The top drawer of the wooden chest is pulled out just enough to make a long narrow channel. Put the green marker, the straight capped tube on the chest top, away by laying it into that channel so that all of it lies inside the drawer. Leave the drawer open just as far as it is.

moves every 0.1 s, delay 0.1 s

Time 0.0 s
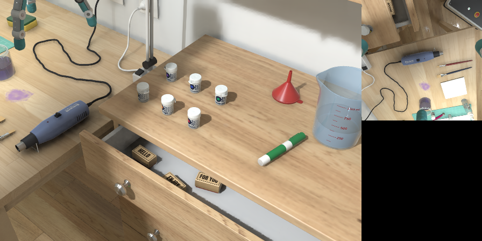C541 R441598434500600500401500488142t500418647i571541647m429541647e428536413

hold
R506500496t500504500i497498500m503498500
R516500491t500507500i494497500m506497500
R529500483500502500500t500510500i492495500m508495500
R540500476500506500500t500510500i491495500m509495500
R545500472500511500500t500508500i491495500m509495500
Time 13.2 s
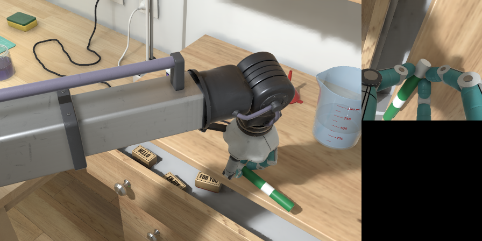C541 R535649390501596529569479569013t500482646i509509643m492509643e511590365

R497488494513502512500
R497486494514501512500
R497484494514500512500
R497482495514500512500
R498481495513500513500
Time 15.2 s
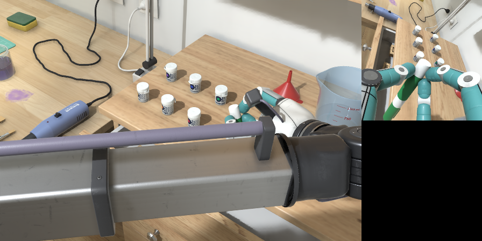C541 R529614385453539579583490555013t500482646i509509643m492509643e534590333

R500508500e500508500
R500514500e500514500
R500519500e500519500
R500524500e500522501
R500528500e499523502
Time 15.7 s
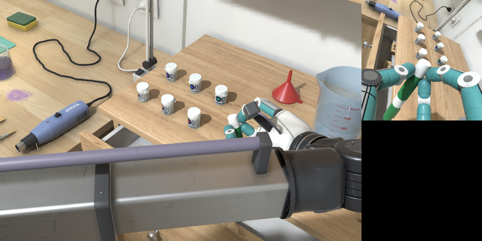C541 R529622385453539579583490555013t500482646i509509643m492509643e534598333

R500529500e499523502
R500528500e499523501
R500527500501500501500e500522501
R500526500e500522501
R500525500e500522500
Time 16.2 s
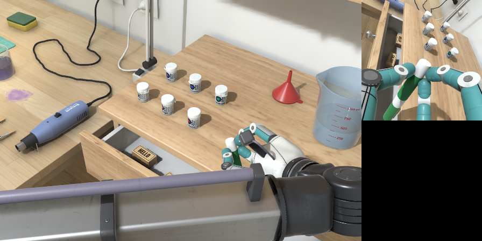C541 R529636385453541578583490555013t500482646i509509643m492509643e534610333

R500525500e500523500
R500526500e499523500
R500525500e499523500
R500526500e499523500
R500526500e499523500
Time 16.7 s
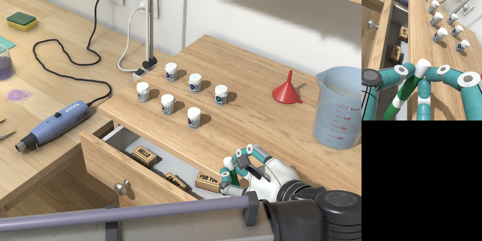C541 R529647385453541578583490555013t500482646i509509643m492509643e534620333

R499525500e499523500
R499525500e499523500
R500525500e500523500
R500524500e500523500
R500521500e501523499
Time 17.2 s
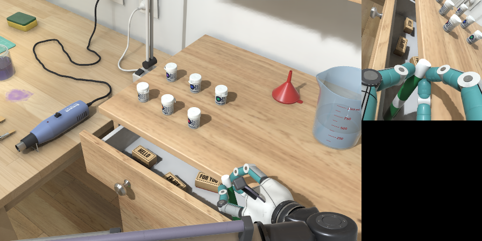C541 R529659386453541578583490555013t500482646i509509643m492509643e534633333

R500516500e501519499
R500509500e501511499
R500503500
hold
hold
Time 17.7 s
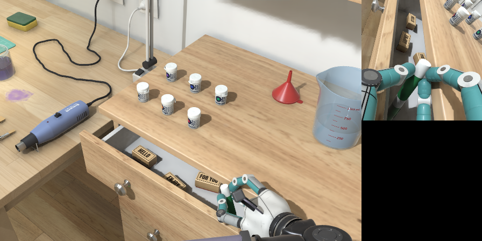C541 R529665385453539579583490555013t500482646i509509643m492509643e534641333

hold
hold
hold
R500502500
R500503500
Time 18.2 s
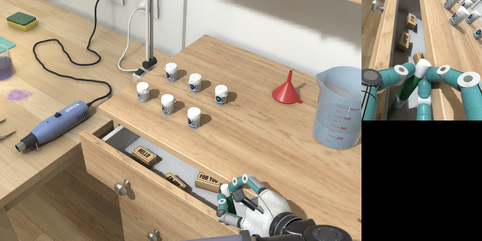C541 R529665385453539579583490555013t500482646i509509643m492509643e534641333

R500503500
R500504500
R500505500
R500504500
R500504500e500504500
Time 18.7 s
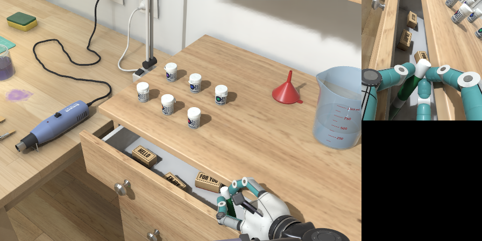C541 R529667386453539579583490555013t500482646i509509643m492509643e534643333

R500504500e500505500
R500499500e500499500
hold
hold
hold
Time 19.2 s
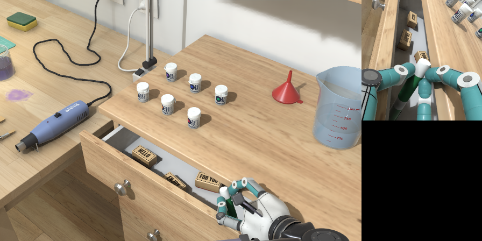C541 R529667386453539579583490555012t500482646i508509643m493509643e534643333

hold
R500500500t500508497i497495498m503495498
Rt500503499i499498499m501498499
Rt500499500i501500500m499500500
hold
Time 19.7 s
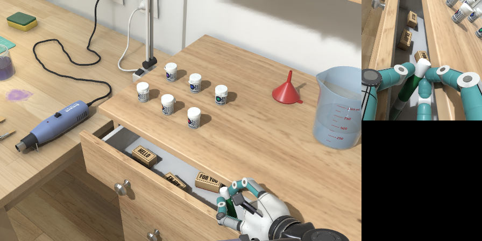C541 R529667386453539579583490555013t500481646i508509643m493509643e534643333

Rt500499500i501501500m499501500
Ri502501500m498501500
Rt500497499i503502500m497502500
Ri504502500m496502500
Rt500497500i506502502m494502502
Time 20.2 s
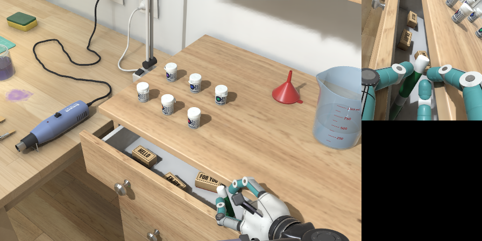C541 R529667386453539579583490555020t500477646i511511643m490511643e534643333

Ri507501503m492501503
Ri507501503m492500503
Rm494500502
Ri503501501
hold
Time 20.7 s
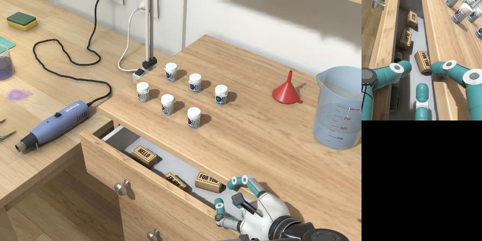C541 R529667386453539579583490555031t500476646i519512646m480512646e534643333

hold
Ri501500500
R500495500e500495500
R500488500e500488500
R500480500e500481500
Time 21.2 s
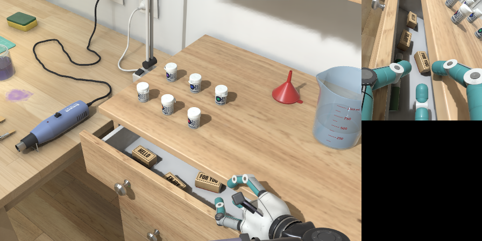C541 R529665386453539579583490555032t500476646i520512646m480512646e534641333

R500475500i501500500m499500500e500478499
R500470500e501477499
R500471500e501477499
R500474500m500502500e500477500
R500475500e500478500
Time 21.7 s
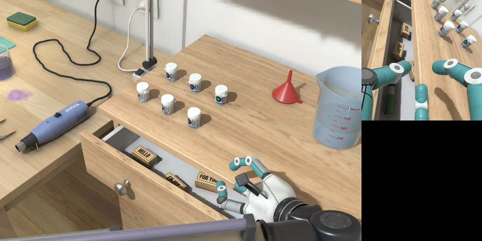C541 R529652385452538579583490554033t500476646i521512646m479512646e534628333

R500475500e500478500
R500475500e500478500
R500477500e500477501
R500483500e499479501
R500491500e499488501
